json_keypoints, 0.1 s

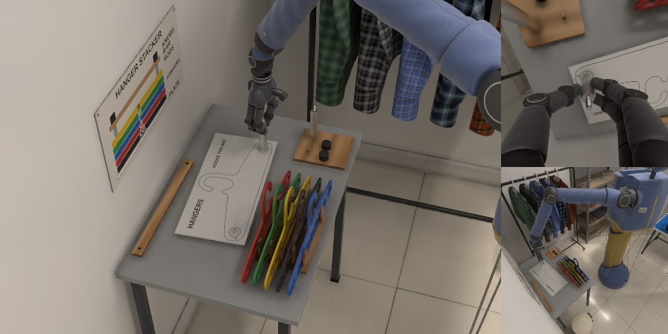R 31 -1070 892, 0 0 -100, 97 26 0, 14, tips 0 -16 176, 15 19 178, -15 21 178. Base. Camera 1211 302 2504, -45 -55 -71, -75 66 -3
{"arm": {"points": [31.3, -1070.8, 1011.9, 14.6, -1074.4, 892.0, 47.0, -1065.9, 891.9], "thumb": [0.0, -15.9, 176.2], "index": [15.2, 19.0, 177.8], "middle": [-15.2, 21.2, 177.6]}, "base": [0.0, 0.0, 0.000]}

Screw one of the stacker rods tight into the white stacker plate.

{"arm": {"points": [31.4, -1070.7, 1012.2, 20.8, -1070.1, 892.3, 41.0, -1069.7, 892.2], "thumb": [0.0, 0.7, 167.8], "index": [15.2, 2.3, 171.8], "middle": [-15.2, 6.7, 172.2]}}
